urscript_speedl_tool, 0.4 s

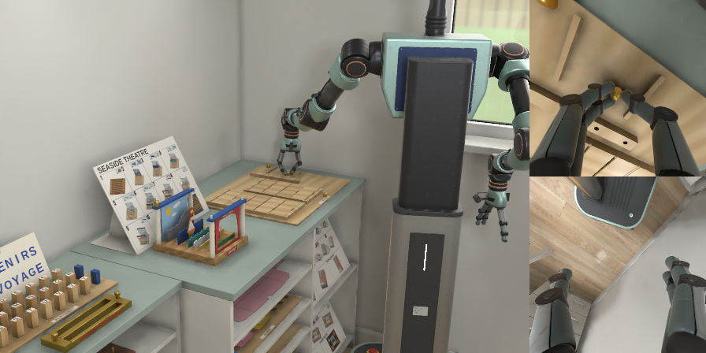R 788 889 2064, 0 100 0, -22 0 97, 126, tips 0 -75 146, 12 74 147, -12 74 147. L 103 856 2592, -6 100 0, 100 6 4, 8, tips 0 13 146, 12 -12 147, -12 -11 148. Base. Camera 882, 0 32 95, 100 0 0

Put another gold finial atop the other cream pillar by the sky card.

speedl(in_tool([0.000, 0.000, 0.000, 0.00, 0.00, 0.00]), a=5) # right
rq_move(0) # right
set_thumb([0.000, 0.000, 0.000]) # right
set_index([0.000, 0.000, 0.000]) # right
set_middle([0.000, 0.000, 0.000]) # right
speedl(in_tool([0.000, -0.002, -0.010, 0.00, 0.00, 0.00]), a=5) # left
rq_move(255) # left
set_thumb([0.000, -0.008, -0.006]) # left
set_index([0.000, 0.001, -0.003]) # left
set_middle([0.000, 0.005, -0.006]) # left
set_base([0.000, 0.000, 0.000])
